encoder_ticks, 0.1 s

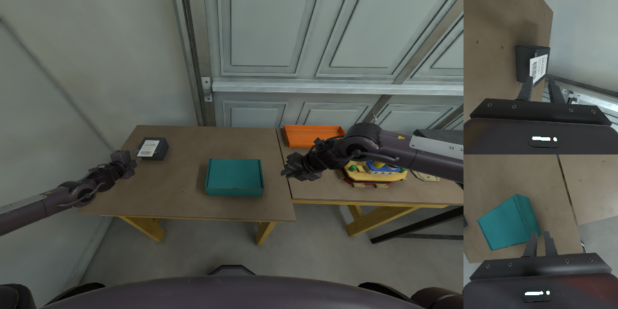R joints 111 68 -123 120 -49 -2 -22, 472 -214 155, 29 30 -91, -27 -88 -38, 14. L joints 53 81 -91 95 14 -12 -4, 601 439 121, 90 -3 -42, 42 -1 91, 32. Torso joints 816. Base. Head 0 49. Camera 132 0 664, 66 0 -75, 0 -100 0
3308,2821,646,3408,1489,2030,1802,14,2651,2966,1009,3134,2203,1906,2003,32,816,0,0,2048,2048,2603

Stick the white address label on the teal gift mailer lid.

3305,2821,645,3407,1492,2029,1800,14,2664,2897,960,3043,2239,1936,2009,32,817,0,0,2048,2048,2601
